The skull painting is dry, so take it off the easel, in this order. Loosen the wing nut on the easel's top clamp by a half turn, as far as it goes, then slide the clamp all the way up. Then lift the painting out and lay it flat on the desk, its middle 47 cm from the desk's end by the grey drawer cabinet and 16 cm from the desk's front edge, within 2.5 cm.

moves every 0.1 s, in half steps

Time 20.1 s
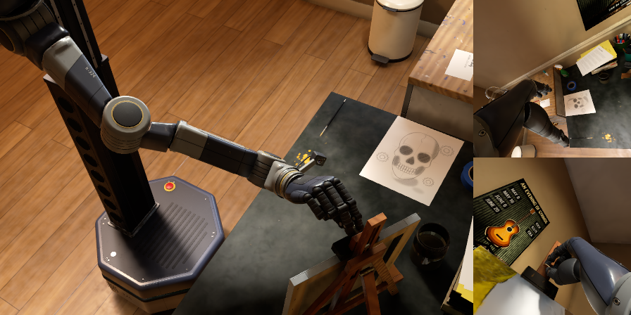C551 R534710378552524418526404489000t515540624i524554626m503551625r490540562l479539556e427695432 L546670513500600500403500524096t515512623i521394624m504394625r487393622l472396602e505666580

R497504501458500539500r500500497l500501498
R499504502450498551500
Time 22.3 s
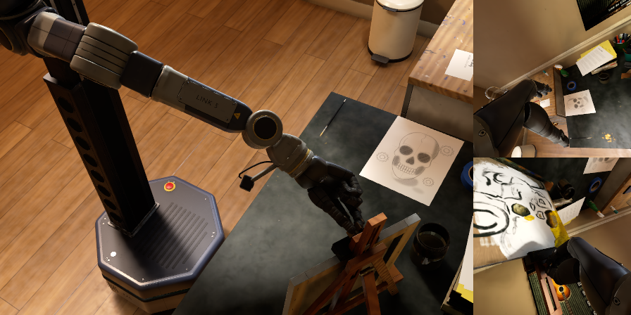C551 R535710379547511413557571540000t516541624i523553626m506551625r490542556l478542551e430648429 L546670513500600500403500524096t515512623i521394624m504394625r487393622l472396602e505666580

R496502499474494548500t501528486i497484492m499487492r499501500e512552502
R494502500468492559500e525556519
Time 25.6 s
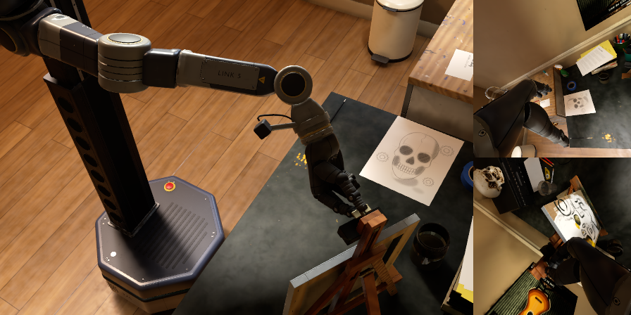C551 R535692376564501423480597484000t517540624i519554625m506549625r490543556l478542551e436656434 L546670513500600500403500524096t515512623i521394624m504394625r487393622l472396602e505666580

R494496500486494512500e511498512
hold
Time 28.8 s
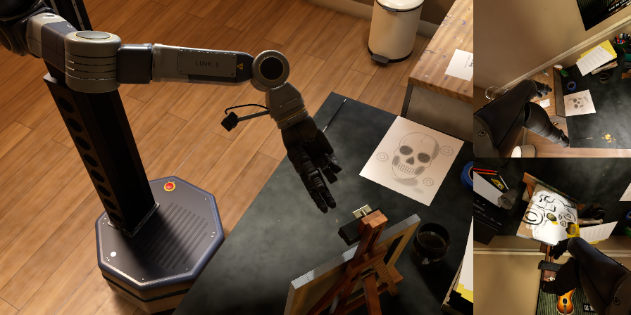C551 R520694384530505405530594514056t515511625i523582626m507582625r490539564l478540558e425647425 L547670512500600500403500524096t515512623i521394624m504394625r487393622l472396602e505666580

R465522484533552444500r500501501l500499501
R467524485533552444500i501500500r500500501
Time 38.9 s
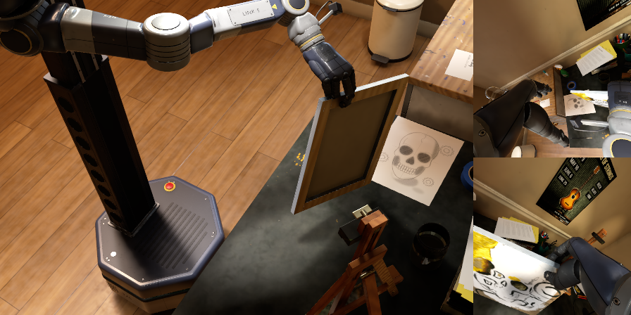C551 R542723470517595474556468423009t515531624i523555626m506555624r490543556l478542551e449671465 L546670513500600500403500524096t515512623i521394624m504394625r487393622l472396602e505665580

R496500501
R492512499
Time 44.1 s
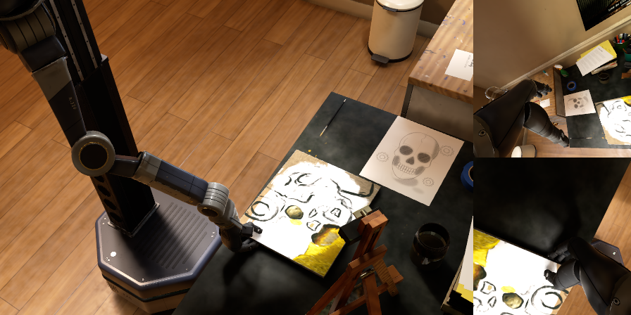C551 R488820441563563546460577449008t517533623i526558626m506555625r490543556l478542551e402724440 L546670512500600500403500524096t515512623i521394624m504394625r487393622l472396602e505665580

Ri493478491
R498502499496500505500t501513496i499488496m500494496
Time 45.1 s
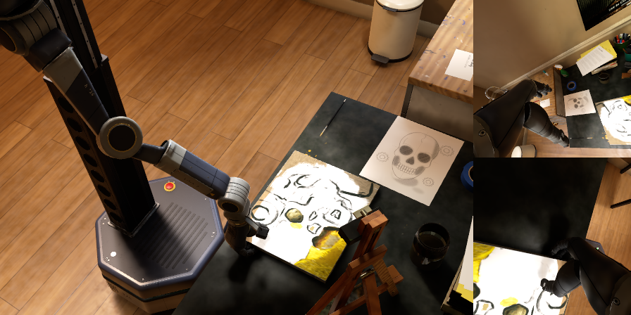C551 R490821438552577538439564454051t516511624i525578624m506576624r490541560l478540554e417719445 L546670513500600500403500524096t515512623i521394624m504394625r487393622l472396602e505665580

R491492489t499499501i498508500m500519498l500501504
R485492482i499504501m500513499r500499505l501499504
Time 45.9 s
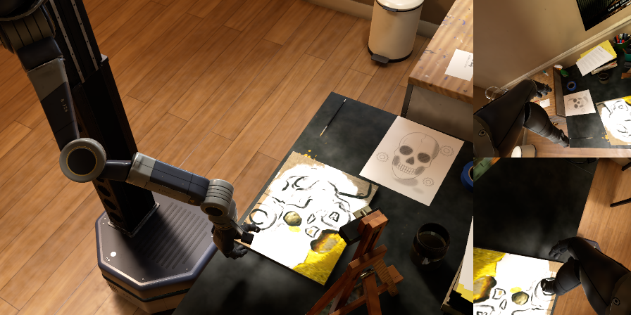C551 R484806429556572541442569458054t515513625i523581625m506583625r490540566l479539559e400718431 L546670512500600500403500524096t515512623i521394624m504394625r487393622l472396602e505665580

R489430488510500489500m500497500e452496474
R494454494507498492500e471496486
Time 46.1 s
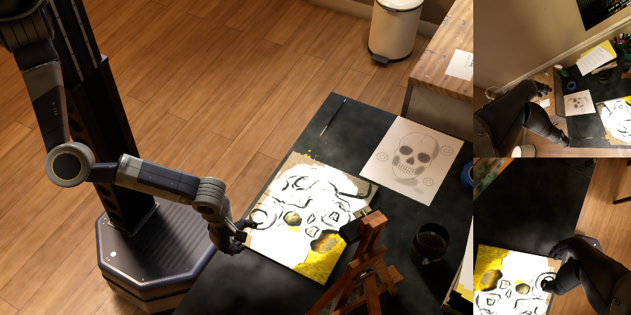C551 R482796427560567544445574460053t515513625i523581625m506580625r490540566l479539559e394718428 L546670513500600500403500524096t515512623i521394624m504394625r487393622l472396602e505665580

R497478497
hold
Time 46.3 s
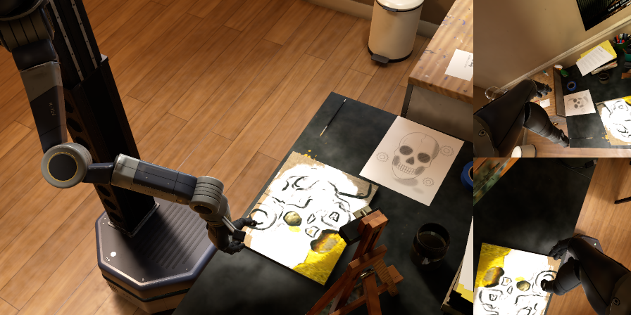C551 R482795427560567544446575461053t515513625i523581625m506580625r490540566l479539559e392718427 L546670512500600500403500524096t515512623i521394624m504394625r487393622l472396602e505665580

hold
hold
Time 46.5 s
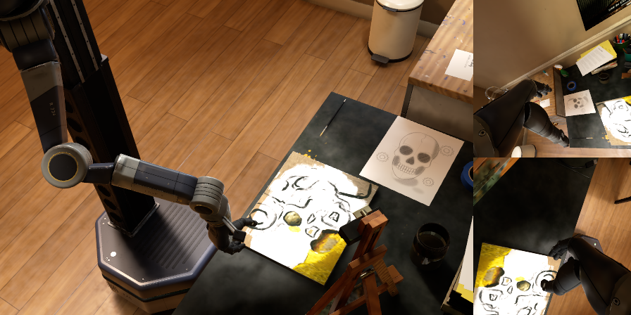C551 R482795427560567545446575461053t515513625i523581625m506580625r490540566l479539559e392718427 L546670512500600500403500524096t515512623i521394624m504394625r487393622l472396602e505665580

hold
hold
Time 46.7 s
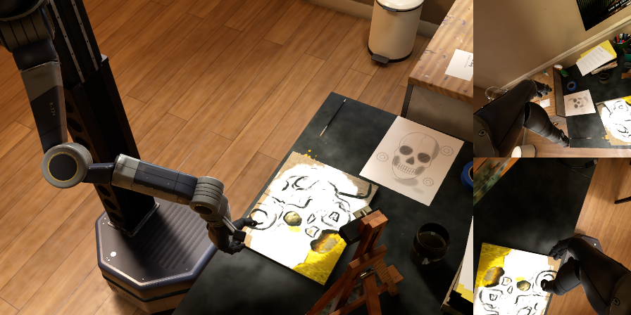C551 R482795427560567545446575461053t515513625i523581625m506580625r490540566l479539559e392718427 L546670512500600500403500524096t515512623i521394624m504394625r487393622l472396602e505665580

hold
hold
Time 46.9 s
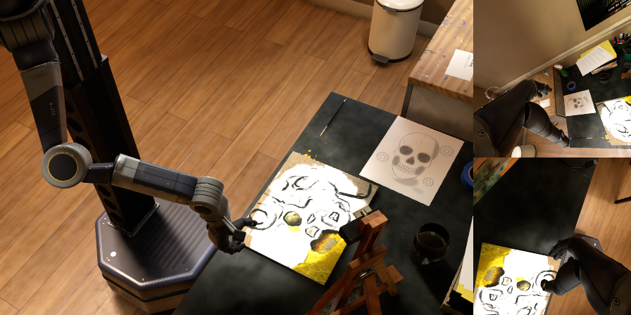C551 R482795427560567545446575461053t515513625i523581625m506580625r490540566l479539559e392718427 L546670512500600500403500524096t515512623i521394624m504394625r487393622l472396602e505665580

hold
hold
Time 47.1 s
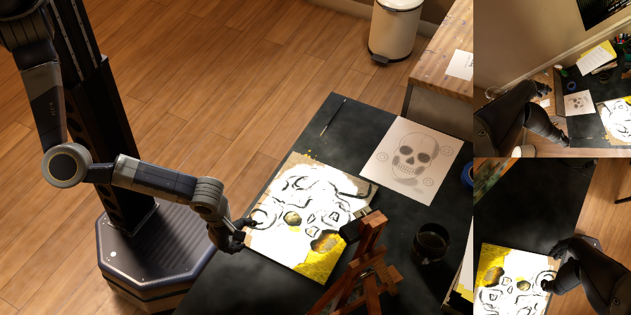C551 R482795427560567545446575461053t515513625i523581625m506580625r490540566l479539559e392718427 L546670512500600500403500524096t515512623i521394624m504394625r487393622l472396602e505665580

done
